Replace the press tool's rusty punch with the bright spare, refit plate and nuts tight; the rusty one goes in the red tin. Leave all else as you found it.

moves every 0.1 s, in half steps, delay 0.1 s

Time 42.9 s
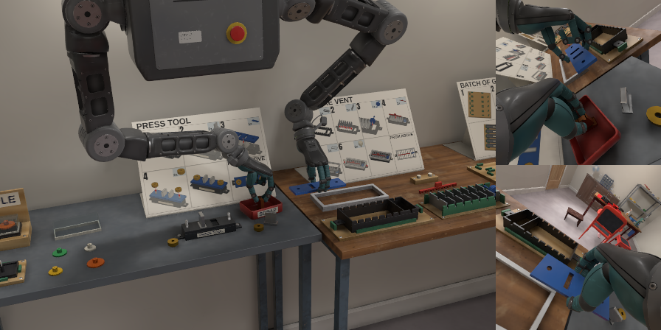C522 R548662611500600500529500404047t515516624i524577625m506578625r490544556e597548633 L506672617500600500405500470017t515470624i524438625m506438626r490458556e404605571

L502468492500490500500t500503500m500495500r500502508e496502486
L507476475500472500500i500499500
L513488458500452500500r500500504
L516498438500432500500
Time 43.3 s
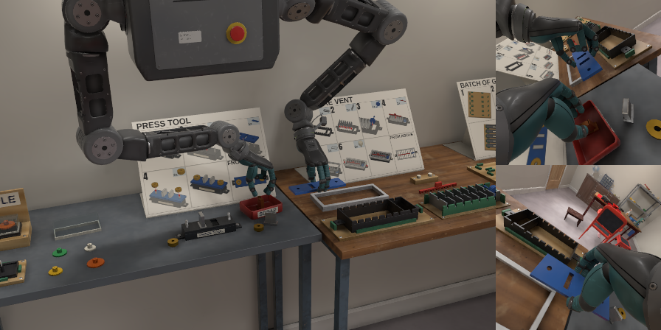C522 R548662611500600500529500404047t515516624i524577625m506578625r490544556e597548633 L506667614500600500410500457025t515473624i524434625m506433626r490460564e404606566

L518500432500420500500
L519502430501416502500r500500501e586466350
L520504433501418502500e586456378
L515504448502436501500e568460418
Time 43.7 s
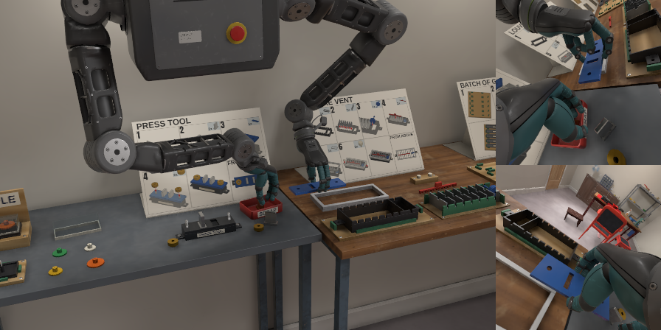C522 R548662611500600500529500404047t515516624i524577625m506578625r490544556e597548633 L511667599500600499452499412024t515473624i524434625m506433626r490460566e422601532

L510506467502458501500
L505506485502480501500
hold
hold
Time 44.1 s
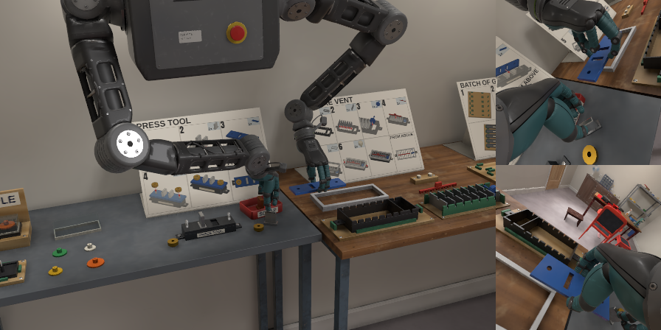C522 R548662611500600500529500404047t515516624i524577625m506578625r490544556e597548633 L512668595500600500470500405024t515473624i524434625m506433626r490460566e428597526

hold
L500504500
L500510500
L500522500
L500530500499502502500
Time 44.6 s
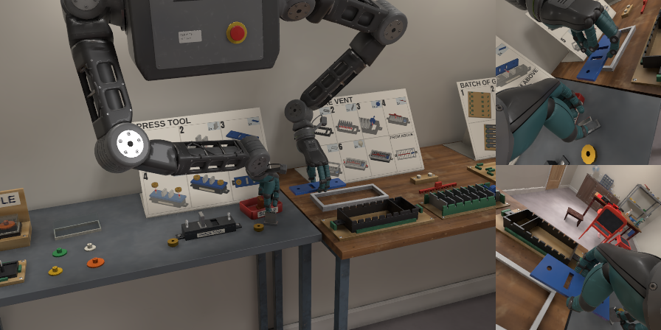C522 R548662611500600500529500404047t515516624i524577625m506578625r490544556e597548633 L512669595500600500469500405024t515473624i524434625m506433626r490460566e428597526

L500528500
L500518500500500500500
L500508500
L500504500
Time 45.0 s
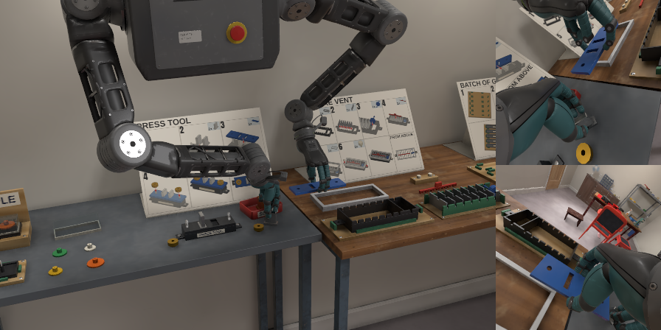C522 R548662611500600500529500404047t515516624i524577625m506578625r490544556e597548633 L512674595500600500469500405024t515473624i524434625m506433626r490460566e429598528

hold
hold
Lt500496500i500505500m500505500
hold
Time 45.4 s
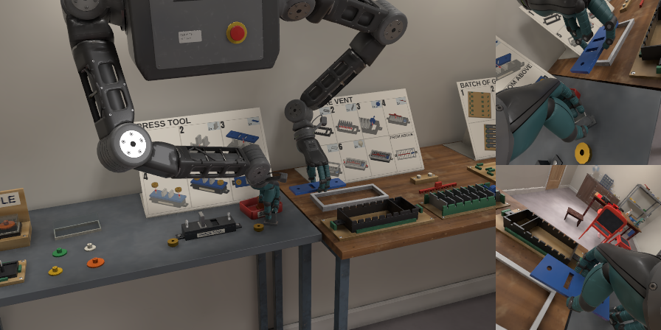C522 R548662611500600500529500404047t515516624i524577625m506578625r490544556e597548633 L512675595500600500469500405024t515473624i524434625m506433626r490460566e429598528

Lt500496500i500505500m500506500
Rt503522496i500489499m499490498 Lt500496500i500505500m500506500
Li500505500m500506500
Lt500496500i500505500m500506499
